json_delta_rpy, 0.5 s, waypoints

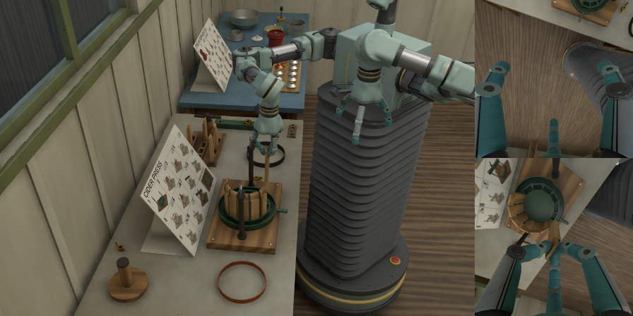R 517 -28 1028, 1 -1 -100, -70 72 -1, 2, tips 0 -12 146, 6 5 144, -6 5 143. L 399 233 1211, 0 0 -100, 0 -100 0, 142, tips 0 82 147, 71 -41 147, -71 -41 147. Base. Camera 1344 901 1926, -48 -64 -60, -79 62 -2

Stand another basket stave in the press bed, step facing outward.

{"right": {"position": {"x": -0.2, "y": -0.6, "z": -81.3}, "rotation": {"roll": 0.5, "pitch": 0.0, "yaw": -0.6}, "grip": 0.10, "thumb": {"thumb_x": 0.0, "thumb_y": 27.9, "thumb_z": -19.0}, "index": {"index_x": -9.0, "index_y": -20.0, "index_z": -12.0}, "middle": {"middle_x": 8.1, "middle_y": -19.0, "middle_z": -10.1}}, "left": {"position": {"x": 0.1, "y": 0.0, "z": 0.0}, "rotation": {"roll": 0.1, "pitch": -0.1, "yaw": 0.0}}}
